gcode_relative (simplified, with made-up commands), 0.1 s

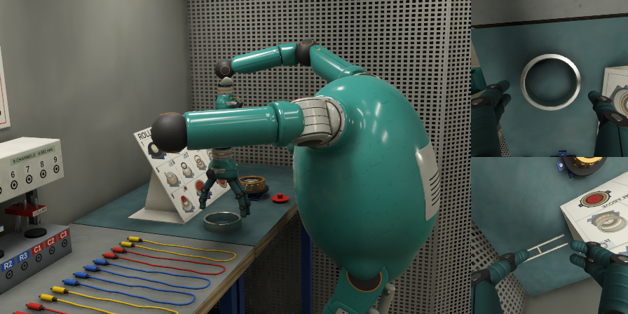R 550 -264 172, 0 -1 -100, 26 97 -1, 60, tips 0 -39 138, 12 38 139, -12 38 139. L 320 164 55, 1 1 -100, 100 0 1, 123, tips 0 71 146, 12 -70 147, -12 -70 146. Base. Camera -477 1485 577, 48 -84 -24, -87 -49 -3

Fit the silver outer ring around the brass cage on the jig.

T1 G91 G1 X0.0 Y0.0 Z0.0 A0.0 B0.0 C0.0 S60.5
T2 G91 G1 X0.8 Y1.9 Z-2.4 A0.0 B0.0 C0.0 S123.6
